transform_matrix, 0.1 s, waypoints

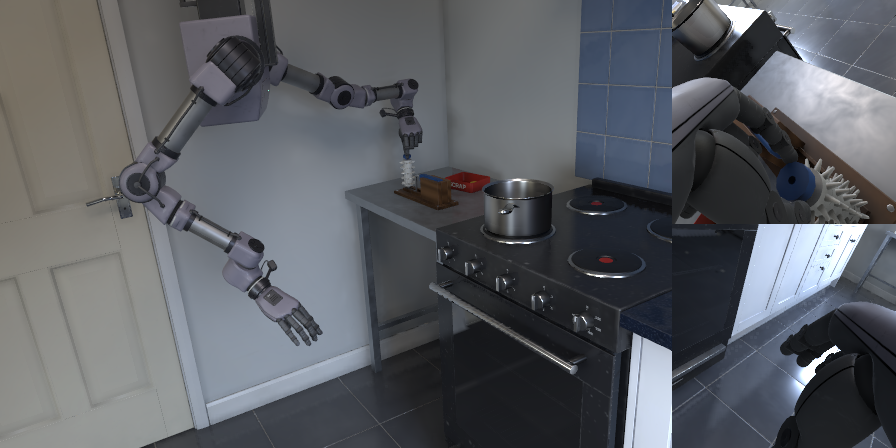R 117 -286 757, 31 9 -95, 66 -74 15, 96, tips 15 -12 123, 26 105 124, 5 106 125, -16 106 122, -40 102 103. L 524 505 1004, 0 0 -100, -11 99 0, 18, tips 14 -23 124, 22 -68 125, 5 -44 63, -12 -42 56, -28 -39 51. Camera 246 -1554 1476, -1 94 -33, 99 -3 -10
right matrix: 0.685 0.658 0.313 0.117 0.669 -0.738 0.089 -0.286 0.289 0.148 -0.946 0.757; gripper: 0.096; thumb: 0.015 -0.012 0.123; index: 0.026 0.105 0.124; middle: 0.005 0.106 0.125; ring: -0.016 0.106 0.122; little: -0.040 0.102 0.103
left matrix: -0.994 -0.106 -0.004 0.524 -0.106 0.994 -0.001 0.505 0.004 -0.001 -1.000 1.004; gripper: 0.018; thumb: 0.014 -0.023 0.124; index: 0.022 -0.068 0.125; middle: 0.005 -0.044 0.063; ring: -0.012 -0.042 0.056; little: -0.028 -0.039 0.051

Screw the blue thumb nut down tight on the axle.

right matrix: 0.684 0.659 0.312 0.117 0.669 -0.738 0.089 -0.285 0.289 0.148 -0.946 0.757
left matrix: -0.920 -0.392 -0.006 0.524 -0.392 0.920 0.000 0.507 0.005 0.002 -1.000 1.003; gripper: 0.021; thumb: 0.015 -0.021 0.124; index: 0.022 -0.071 0.125; middle: 0.005 -0.044 0.069; ring: -0.012 -0.040 0.062; little: -0.028 -0.038 0.055
